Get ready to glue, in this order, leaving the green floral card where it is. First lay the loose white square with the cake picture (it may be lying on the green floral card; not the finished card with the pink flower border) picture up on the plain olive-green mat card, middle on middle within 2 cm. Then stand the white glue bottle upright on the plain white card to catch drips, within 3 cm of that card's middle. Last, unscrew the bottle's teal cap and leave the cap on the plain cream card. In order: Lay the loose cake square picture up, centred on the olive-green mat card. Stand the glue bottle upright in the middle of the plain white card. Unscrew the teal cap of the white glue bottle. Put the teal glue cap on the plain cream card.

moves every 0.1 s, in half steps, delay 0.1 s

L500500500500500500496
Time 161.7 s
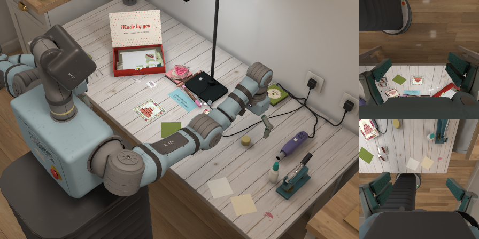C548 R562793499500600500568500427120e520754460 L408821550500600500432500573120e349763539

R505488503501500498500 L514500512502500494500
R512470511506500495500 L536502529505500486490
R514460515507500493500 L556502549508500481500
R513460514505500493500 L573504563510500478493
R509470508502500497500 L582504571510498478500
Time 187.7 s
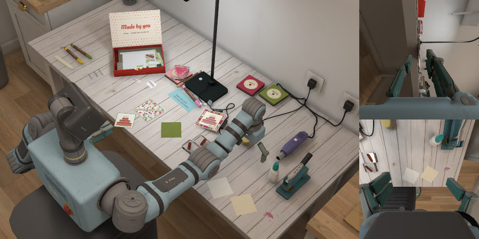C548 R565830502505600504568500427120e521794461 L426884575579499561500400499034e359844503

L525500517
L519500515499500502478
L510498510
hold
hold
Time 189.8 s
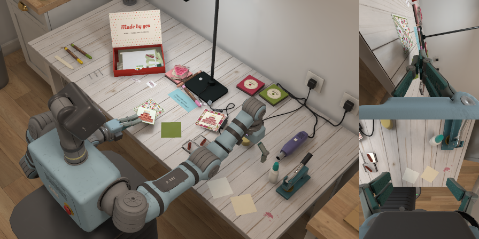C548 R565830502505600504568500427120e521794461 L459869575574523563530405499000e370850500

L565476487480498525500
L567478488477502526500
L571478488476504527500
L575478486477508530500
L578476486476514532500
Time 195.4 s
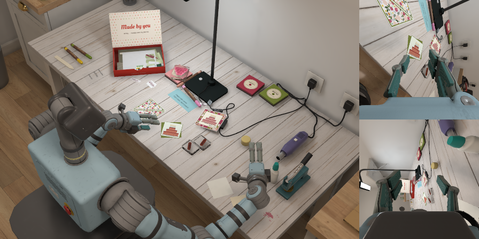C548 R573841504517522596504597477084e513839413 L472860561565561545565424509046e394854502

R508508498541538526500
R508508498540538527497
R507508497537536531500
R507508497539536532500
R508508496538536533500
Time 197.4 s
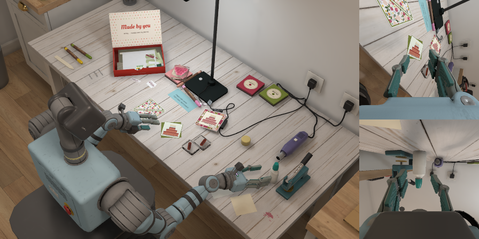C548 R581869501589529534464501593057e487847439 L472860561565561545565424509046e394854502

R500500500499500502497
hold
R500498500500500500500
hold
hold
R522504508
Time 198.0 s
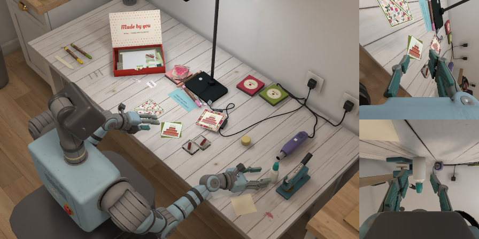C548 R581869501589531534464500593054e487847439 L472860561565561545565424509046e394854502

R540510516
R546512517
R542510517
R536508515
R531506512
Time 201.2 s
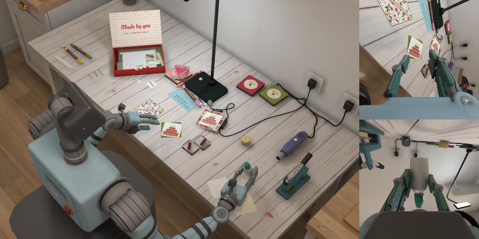C548 R565860501546498589412513546038e494850412 L472860561565561545565424509046e394854502

R458510493487450501500
R458512493483450503500
R457514492479452505500
R452514492478452507500
R451516490476454510500
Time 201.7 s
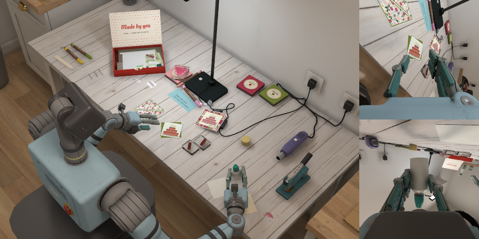C548 R554863499503512599401514501038e504846409 L472860561565561545565424509046e394854502

R454518490474458513500
R456526489474464513500
R465532491476472510500
R480532494485484507500
R494526498493494503510
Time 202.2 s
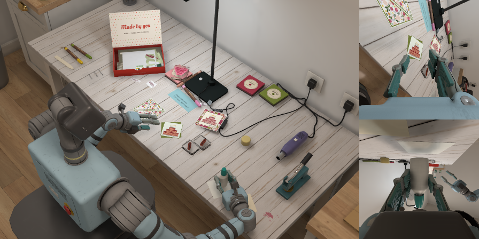C548 R543870497470530591405501468038e510842415 L472860561565561545565424509046e394854502

hold
R500504500500500500513
hold
hold
hold
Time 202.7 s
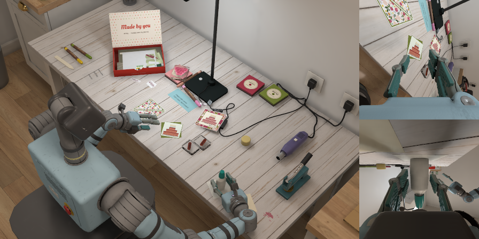C548 R542872497469531590406500467052e510842416 L472860561565561545565424509046e394854502

hold
hold
R501510498
R501518498500500500491
R501512498
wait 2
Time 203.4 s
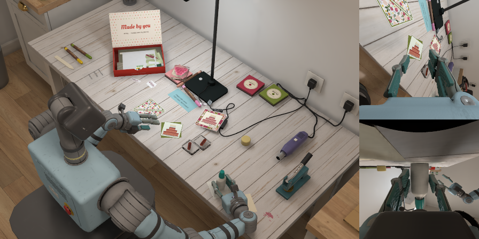C548 R543875497469530590406500467043e510842417 L472860561565561545565424509046e394854502

R498500499498500499488
hold
hold
hold
R500500500500500500492
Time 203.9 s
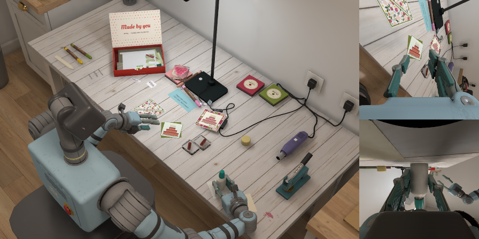C548 R543875497469531590406500467039e510842416 L472860561565561545565424509046e394854502

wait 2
R487480491504490501500 L522482493502508504500
R472460488509480501500 L545464487503520509500
R465456515510474500500 L563452483501530516500
R463462554507474497500 L572446479501538523503
R465470583500478493500 L574444481500542529500
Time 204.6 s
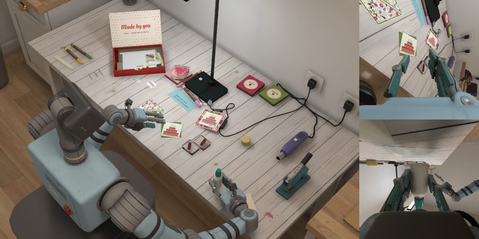C548 R537868498457527586411503455039e511840421 L482852558566566536572430497046e413851507

R469478595495484489500 L570446480496544531500
R470482596492488487500 L564448481496544531500
R471484594490492483500 L561448482498544530500
R472488597488494479500 L567442483504546522500
R474494594486496478500 L573438485508546513500
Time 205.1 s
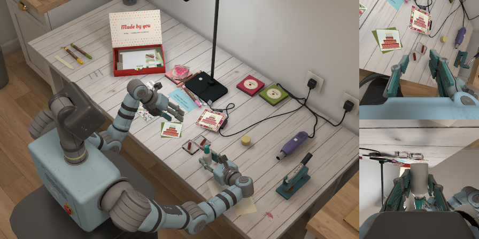C548 R528863523449537578419509443039e511832444 L501838553553584510581453465049e442831518

R479502576488500479500 L571444488511542512500
R486508556491504482500 L566454485512542518500
R494506530495504489500 L554476474509540523500
R499500509 L537502467506536526500
L515532467501524523500
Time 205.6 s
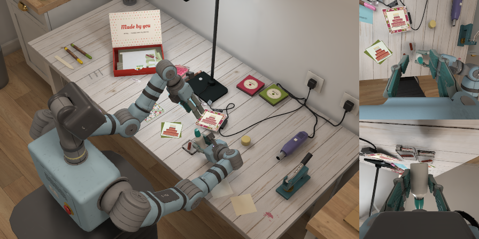C548 R524864539455550574420515441039e508827454 L518828547538593498567471432049e457808520

L499554473496510517500
R500500500 L492560480493502510500
L492550487494500508500
L495530494
hold
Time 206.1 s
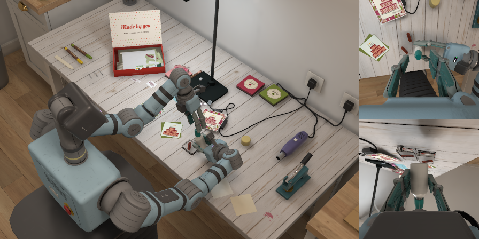C548 R524864539455550574420515442039e508827454 L518840541524597492565478427049e458810517

hold
hold
L501518498
L504534498498498499500
L508538496
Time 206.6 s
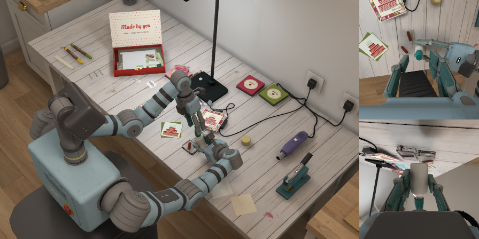C548 R524864539455550574420515442039e508827454 L518843541524597492565478427049e457812517

L508532498500498500481
L504518498
hold
hold
L500498500500500500470
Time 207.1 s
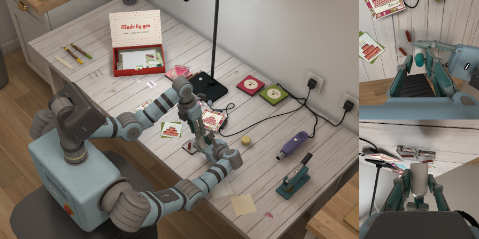C548 R524864539455550574420515442039e508827454 L519849541524597492566477428030e457813516

L500500500
L500500500
hold
hold
hold
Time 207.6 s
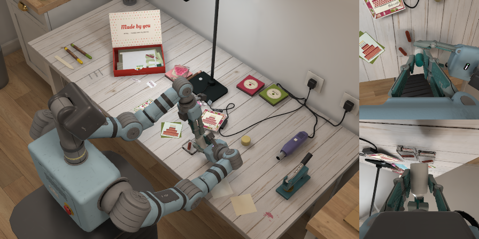C548 R524864539455550574420515442038e508827454 L519849541524597492566477428019e457813516

L500500500497484501500
L500500500492466502500
L500500500485446504500
L500500500481430506500
L500498500478414507500
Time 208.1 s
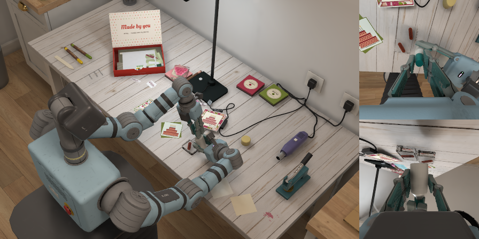C548 R524864539455550574420514441038e508827454 L519849541524597491588474459019e457813516

L500498500475402507500
L500500500474398509500
L500500500474396509500
L500500500474394509500
L500498500475398507500
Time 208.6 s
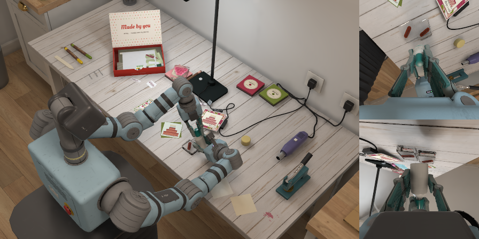C548 R524864539455550574420515442038e508827454 L519849540524597491584484552019e457813516

L502498501474396509500
L502500501474396509500
L499500502475396507500
L499500502475394507500
L499500502474394509500
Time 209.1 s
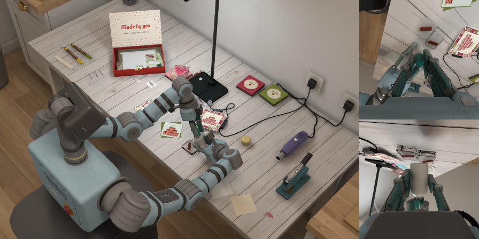C548 R524864539455550574420515442038e508827454 L519848540524597491503508600019e457813516

L501498503474396509500
L501500503474396509500
L499500502474396509500
L499500502476396510500
L499500502476396510500
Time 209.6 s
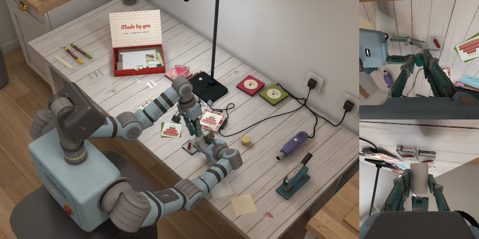C548 R524864539455550574420515442038e508827454 L519848541524597491414526545019e457813516

L499500502474398509500
L499500502474398509500
L499500502476394510500
L499500502476396510500
L498500499474394509500
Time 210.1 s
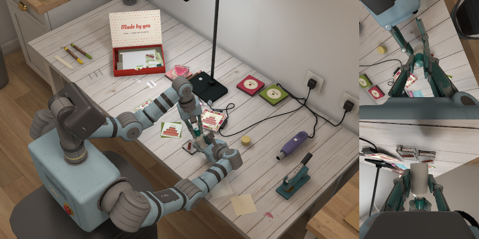C548 R524864539455550574420515442038e508827454 L519848541525597491416517449019e457813516

L498500499474398509500
L500500500474398509500
R500498500500500500500 L499498502474398509500
L500498500473396508500
L498498499475404507500
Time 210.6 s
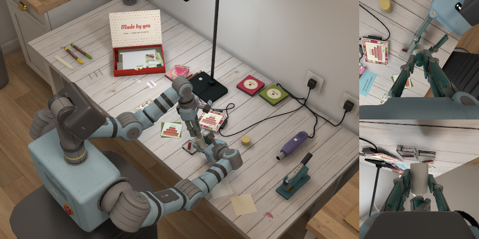C548 R524864539455550574420515441038e508827454 L519848541525597492485495401019e457813516

L498496499484438506500
L497494501
L499494502
L500498500500500500500
hold
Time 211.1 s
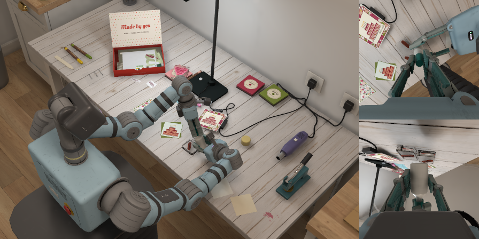C548 R524864539455550574420515441038e508827454 L519847541524597491513488402019e457812517

hold
L501504498
L501508498500500500510
L501506498500500500507
L500502500
hold
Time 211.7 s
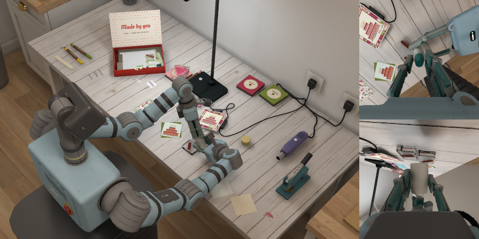C548 R524864539455550574420515441038e508827454 L519848541524597491513488402026e457813516

L500498500500500500514
hold
hold
hold
L497496501
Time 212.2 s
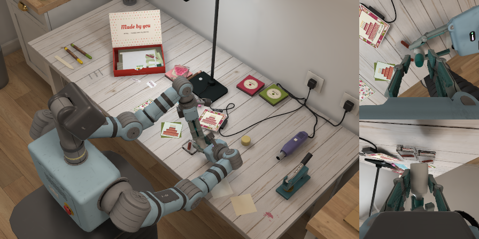C548 R524864539455550574420515441038e508827454 L519848541524597491513488402040e457812516

L492474502
L488446506501500498500
L495424514505500493500
R501500496 L505412521506500487500
R511498474504502508500 L513402526509502480500
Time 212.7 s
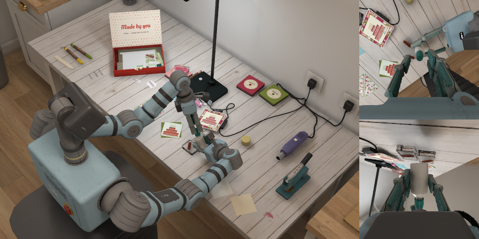C548 R524864538455550574420515441038e508827453 L518836543528596494512490401040e458808519

R524498448509506516500 L518398527511502474500
R533504423511510520500 L517394524513500470500
R538510410511514520500 L515400520515500471500
R540512404511516520500 L511414515513500477500
R540514404509518516500 L505434511511500484500
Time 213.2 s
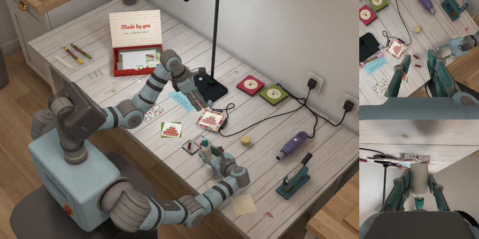C548 R532865521457538582413508450038e510837435 L522809549550587504510498401040e458801523

R541516405505520513500 L503462507
R540518411503520509500 L501488503502500497500
R532526429502516508500
R519534455501510506500
R510534478
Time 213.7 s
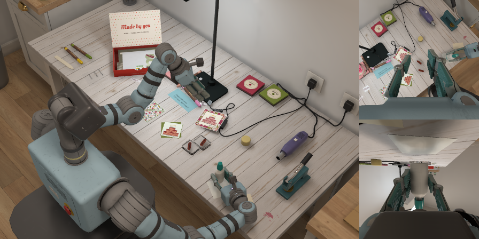C548 R542870499467531589406500465038e510842416 L523802550555583507510502401040e458799524

R502526494
R500514500498502499500
hold
R498500499
hold
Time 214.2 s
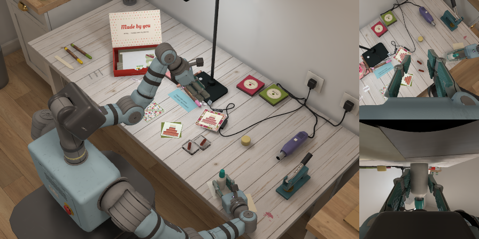C548 R543875497469531590405500467038e510842416 L523802550555583507510502401040e458799523

hold
R500500500500500500510
R500500500500500500504
hold
hold
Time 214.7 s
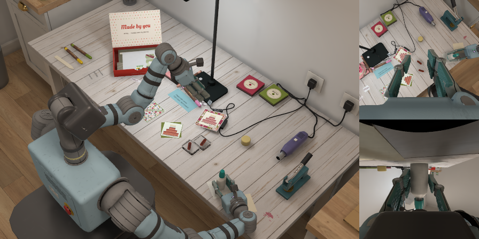C548 R543875497469531590405500467046e510842416 L523802550555583507510502401040e459799523

R500500500500500500512
hold
hold
hold
R500496500498498499500
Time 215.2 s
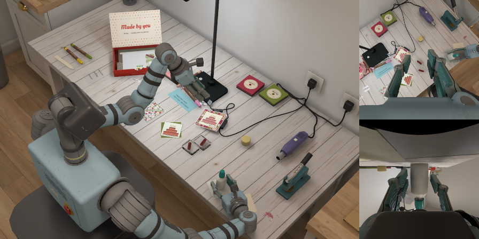C548 R543875497469531590405500467054e510842416 L523802550555583507510502401040e459799523

R501476498497494498500
R501454498494488498497
R502440497492484497500
R502434497492482497497
R502440497494482498500
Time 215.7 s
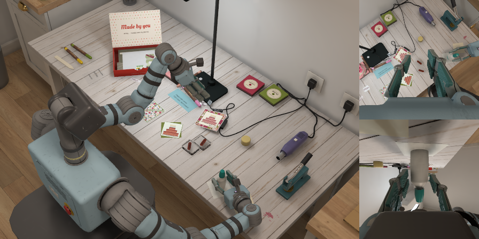C548 R543865496462536585409500459050e514838417 L523802550555583507510502401040e459799523

R502450497495486497500
R501470498497492498500
hold
hold
hold
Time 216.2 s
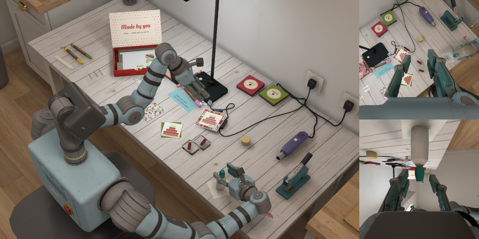C548 R544856496456540580412500452050e518835419 L523802550555583507510502401040e458799523

R500500500502498501486
R501500498502498501475
R501498498500500500500
hold
hold
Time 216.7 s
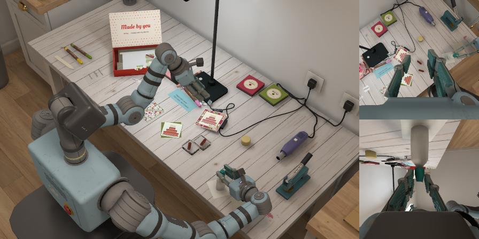C548 R544856496455539580413500451025e518835419 L523802550555583507510502401040e459799523

hold
R500500500500500500491
hold
hold
hold
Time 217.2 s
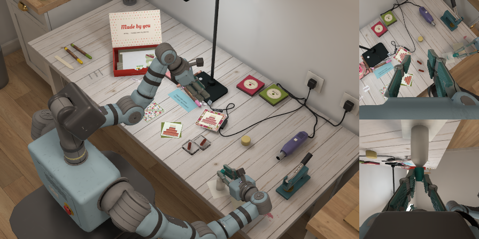C548 R544856496455539580413500451020e518835419 L523802550555583507510502401040e459799523

R498500499500500500495
hold
R500490500
R500472500
R500460500
